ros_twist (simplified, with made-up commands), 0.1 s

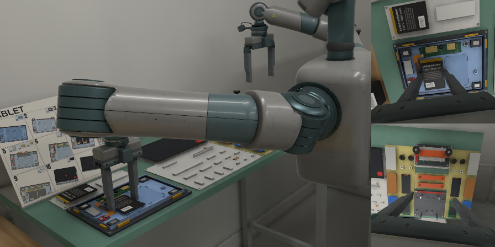R 512 -510 201, 0 0 -100, -25 -97 0, 128. L 540 315 17, 0 3 -100, -17 -99 -3, 69. Base. Camera -238 1055 548, 57 -77 -29, -82 -57 -8

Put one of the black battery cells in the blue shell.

right_twist: {linear: {x: 0.000, y: 0.000, z: 0.000}, angular: {x: 0.00, y: 0.00, z: 0.00}}
right_gripper: {position: 0.128}
left_twist: {linear: {x: 0.000, y: 0.000, z: 0.000}, angular: {x: 0.00, y: 0.00, z: 0.00}}
left_gripper: {position: 0.084}
cmd_vel: {linear: {x: 0.000, y: 0.000}, angular: {z: 0.00}}
